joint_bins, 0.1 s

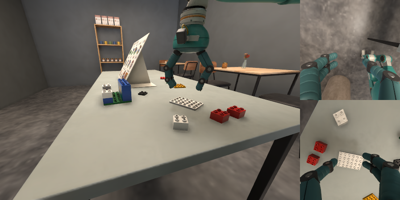R joints 87 89 -47 126 95 -92 25, 430 -274 79, 1 0 -100, 81 58 0, 61, tips 0 -40 145, 12 38 146, -12 38 146. L joints 136 125 -83 131 -66 100 -52, 331 391 195, 0 0 -100, 0 -100 0, 60, tips 0 39 145, 12 -38 147, -12 -38 147. Torso joints 309. Base. Camera 171 -39 151, 85 -39 -35, -42 -91 0

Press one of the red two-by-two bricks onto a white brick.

114 152 129 139 132 147 141 123 128 128 128 128 128 128 128 128 128 128 128 128 128 128 128 128 122 128 128 128 128 128 128 128 128 128 128 128 128 128
